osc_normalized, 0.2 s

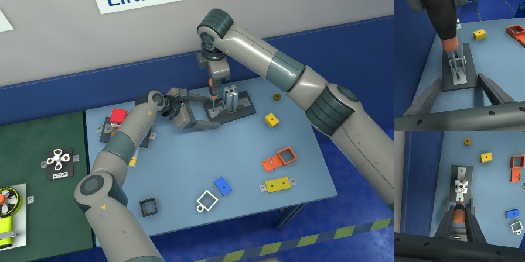R 737 57 184, 1 0 -100, -100 -3 -1, 27. L 735 67 19, 8 -74 -67, -99 -11 0, 94. Base. Camera 154 213 1123, 43 -7 -90, -22 -98 -3

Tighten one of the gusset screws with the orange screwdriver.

[0.003, 0.000, 0.035, 0.005, 0.002, 0.307, 0.74, 0.003, 0.001, -0.003, 0.000, 0.000, 0.000, -0.37, 0.000, 0.000, 0.000]
